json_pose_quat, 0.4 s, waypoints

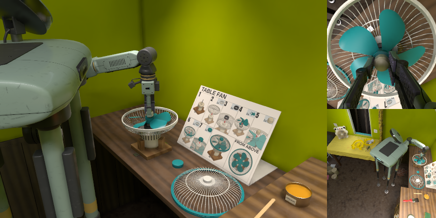R 457 -376 193, 0 0 -100, 99 -13 0, 30. Base. Camera -662 -309 664, 92 -11 -38, -12 -99 -2
{"arm": {"position": [0.457, -0.376, 0.193], "rotation": [0.001, -0.751, -0.660, 0.002], "gripper": 0.030}, "base": [0.000, 0.000, 0.000]}

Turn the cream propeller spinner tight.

{"arm": {"position": [0.458, -0.376, 0.194], "rotation": [-0.002, -0.597, -0.803, -0.003], "gripper": 0.041}}
